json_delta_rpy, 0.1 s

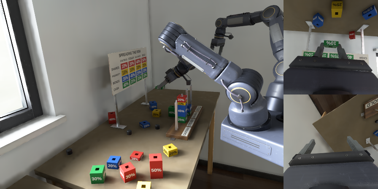R 578 -330 324, 17 2 -99, -11 99 0, 110. L 581 181 198, 68 36 -64, -46 89 0, 44. Base. Camera -318 910 493, 80 -52 -29, -56 -83 -6

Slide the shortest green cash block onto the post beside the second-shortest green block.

{"left": {"position": {"x": -10.8, "y": -16.2, "z": 11.8}, "rotation": {"roll": 0.0, "pitch": 0.0, "yaw": 0.2}, "grip": 0.30}}
